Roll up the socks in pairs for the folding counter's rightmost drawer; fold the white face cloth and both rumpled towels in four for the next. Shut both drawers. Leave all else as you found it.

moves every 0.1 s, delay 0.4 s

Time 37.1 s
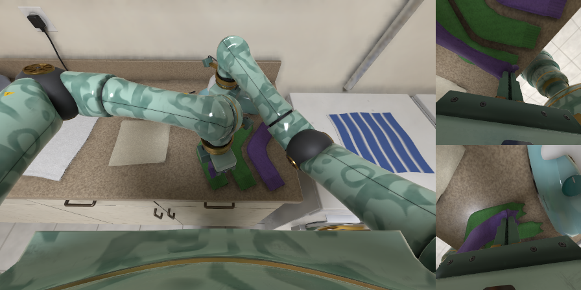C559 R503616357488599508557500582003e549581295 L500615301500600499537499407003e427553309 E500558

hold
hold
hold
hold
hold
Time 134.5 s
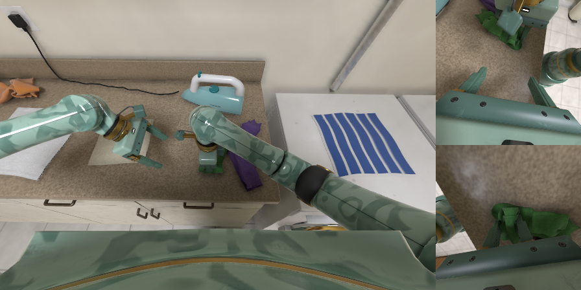C559 R494638314500600496502504600032e555596282 L457619316557582499498500400090e373560269 E500558

R501500499500500500493
hold
hold
R500500500500500500494
hold
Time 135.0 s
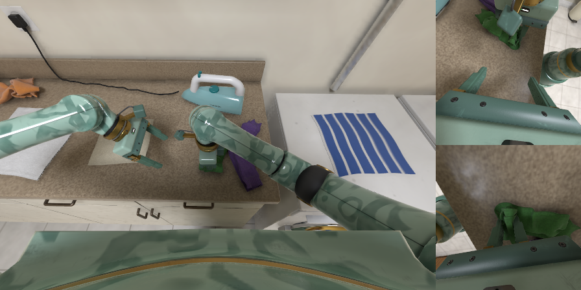C559 R494638314500600496502504600015e555596282 L457619316557582499498500400090e373560269 E500558

R500500500500500500494
hold
R500501499500500500494
R500501499500500501494
R500501499501500501495
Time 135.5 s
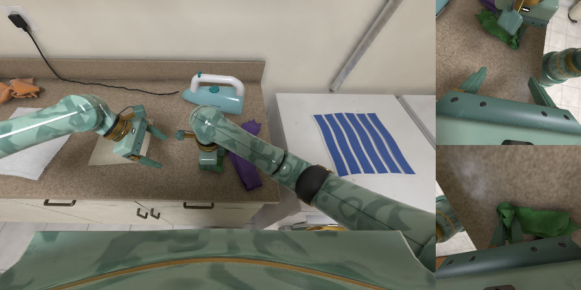C559 R494638314500600496502504600011e555596282 L457619316557582499498500400090e373560269 E500558

hold
R500500500
hold
hold
hold
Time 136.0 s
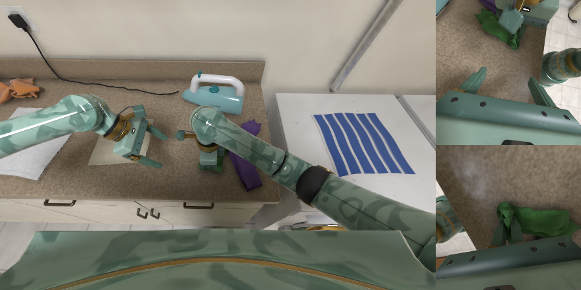C559 R494638314499600497501503600011e556597281 L457619316557582499498500400090e373560269 E500558

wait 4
R500500499500500500510
hold
hold
R500500499500500499497
R500499499500500499508
hold
R500499499500500500511
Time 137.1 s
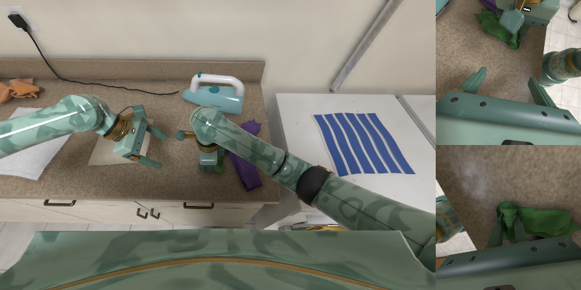C559 R494638314499600497501503600021e556597281 L457619316557582499498500400090e373560268 E500558

hold
R500498499500500500508
R500497499499500500500
R500495499
R500494500499500500500
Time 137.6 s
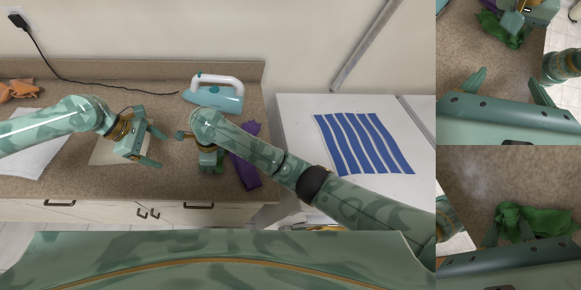C559 R494637314500600497502503600038e555597282 L457619316557582499498500400090e373560268 E500558

R500492500498500500500
R500492500
R500492500
R501494499499500500500
R500496499
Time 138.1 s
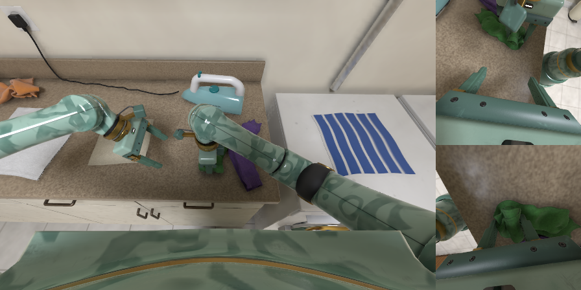C559 R494635314500600495501505600046e555595283 L457619316557582499498500400090e373560269 E500558

R500498500499500500500
R500499500
hold
hold
R500497500499500500500
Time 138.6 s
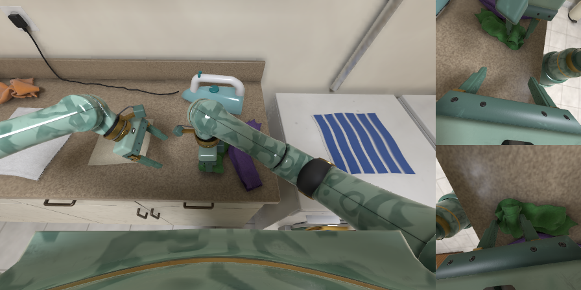C559 R494632314500600493502507600046e556594285 L457619316557582499498500400090e373560268 E500558

R500494500498500501500
R500493501498500501500e504492509
R501494501498500500500e505490510
R501496500
hold
R500499500
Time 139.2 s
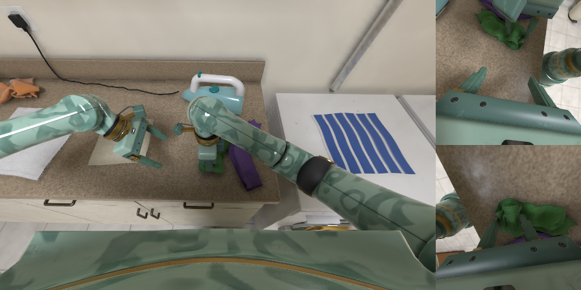C559 R494631314500600491502509600046e557592287 L457619316557582499498500400090e373560268 E500558

R500499500
hold
hold
hold
R500500501500500500497
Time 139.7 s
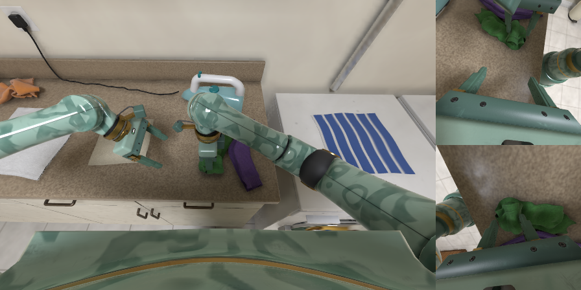C559 R494630314500599490502510599046e557590289 L457619316557582499498500400090e373560268 E500558

hold
R500499502500500501494
R500499503500500501488
R500500504
R500500504
R500500503
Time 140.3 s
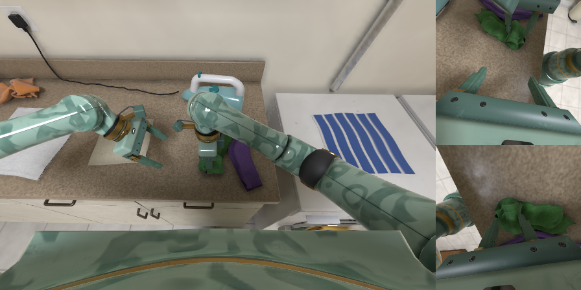C559 R494630315499599490502510599037e557590289 L457619316557582499498500400090e373560268 E500558

R500499502
hold
R500499500500500500497
hold
hold
